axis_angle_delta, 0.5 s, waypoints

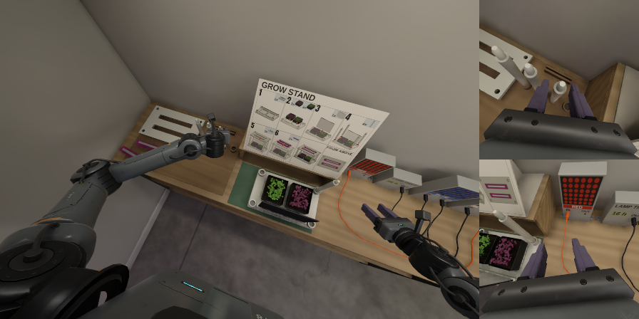R 437 -428 205, 66 24 -71, 34 -94 0, 50. L 560 239 181, 66 24 -71, 34 -94 0, 41. Base. Head 20 69. Camera 213 19 854, 34 12 -93, 34 -94 0

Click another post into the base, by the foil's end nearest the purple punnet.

right position: 0.0 0.0 0.0
left position: 0.0 0.0 0.0; gripper: 0.1
base: 0.0 0.0 0.0
